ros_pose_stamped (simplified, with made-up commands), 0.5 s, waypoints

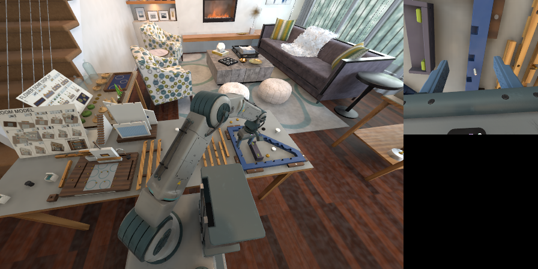R -398 -389 90, 6 2 -100, 97 22 6, 69. Base. Head -97 49. Camera -86 72 740, -8 -66 -75, -99 12 0
pose: {position: {x: -0.3984, y: -0.3888, z: 0.0898}, orientation: {x: 0.625, y: 0.780, z: 0.028, w: 0.015}}
gripper: {position: 0.0695}
base: {forward: 0.0000, left: 0.0000, turn_left: 0.000}
head: {pan: -1.692, tilt: 0.849}

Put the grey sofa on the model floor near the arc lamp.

pose: {position: {x: -0.4864, y: -0.3851, z: 0.0774}, orientation: {x: 0.707, y: 0.708, z: -0.002, w: 0.000}}
base: {forward: -0.0001, left: 0.0000, turn_left: 0.000}
head: {pan: -1.691, tilt: 0.849}
